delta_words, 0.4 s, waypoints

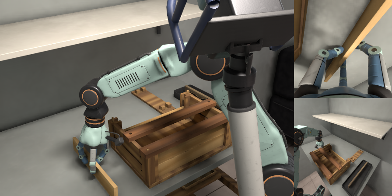R -200 648 763, -13 99 -7, -83 -14 -55, 32, tips 0 -6 146, 29 16 146, -28 17 147. Base. Camera 687, -2 48 88, 100 4 0

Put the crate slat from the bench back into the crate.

R right 26 up 127 away 62 tipaway 1 cw 24 tipleft 1 close 15t500510496i495492498m504492498 B500500500
